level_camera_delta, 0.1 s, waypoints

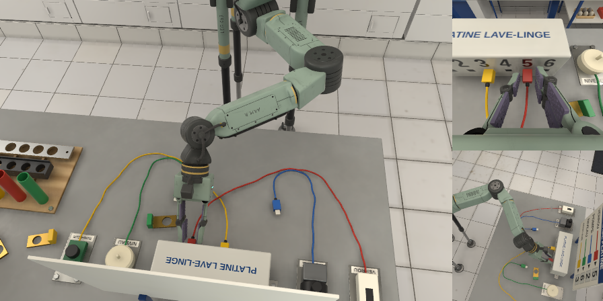R -125 866 377, -10 71 -69, -99 0 15, 28. Camera 928, -4 81 58, 100 5 0

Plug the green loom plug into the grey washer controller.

R500491505500500500501
